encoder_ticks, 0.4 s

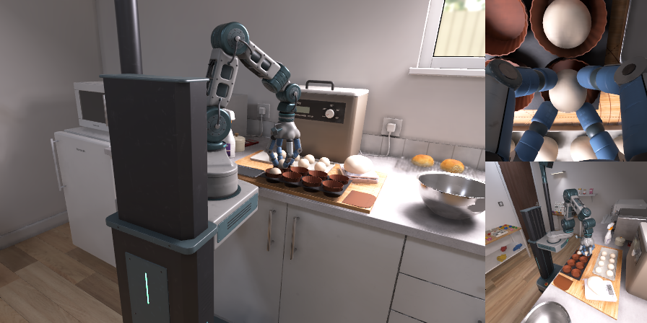R joints -37 72 7 125 0 48 -76, 442 -73 922, 0 0 -100, 75 66 0, 35, tips 0 -25 158, 29 0 157, 0 29 157, -27 0 157. Torso joints 582. Base. Camera -632 -446 1281, 85 43 -31, 46 -89 2
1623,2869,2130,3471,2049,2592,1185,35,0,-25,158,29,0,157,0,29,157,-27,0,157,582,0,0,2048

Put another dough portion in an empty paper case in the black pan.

1622,2869,2126,3470,2048,2596,1185,36,0,-26,158,30,0,157,0,30,157,-28,0,157,582,0,0,2048
